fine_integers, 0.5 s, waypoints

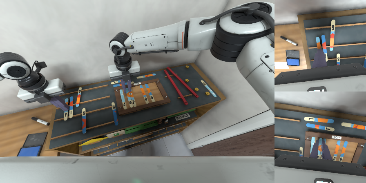R 477 55 38, 1 0 -100, 27 -96 0, 14. L 372 351 34, 0 0 -100, 34 -94 0, 0. Base. Head 0 54. Camera 142 -1 488, 58 0 -81, 0 -100 0
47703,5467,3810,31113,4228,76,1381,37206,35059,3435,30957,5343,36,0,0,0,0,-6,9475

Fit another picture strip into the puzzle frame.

47722,5477,3768,31104,4230,57,2881,37207,35072,3011,30974,5216,21,0,-10,0,2,-33,9464
